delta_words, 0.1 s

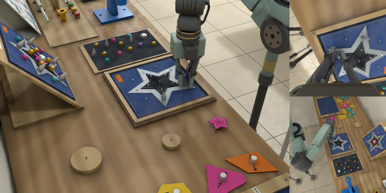R 106 646 827, 0 100 0, -99 0 -15, 12. Base. Camera 681, -1 65 76, 100 2 0

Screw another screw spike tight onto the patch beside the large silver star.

R right 0 open 10 B500500500
